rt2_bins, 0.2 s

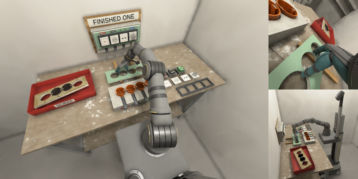R 585 17 36, 0 0 -100, 0 100 0, 69, tips 13 -2 106, 20 80 107, 5 79 105. Base. Camera 8 134 642, 54 -19 -82, -34 -94 0

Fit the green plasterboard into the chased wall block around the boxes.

0 126 128 154 128 128 128 83 128 128 128 128 128 128 128 128 128 128 128 128
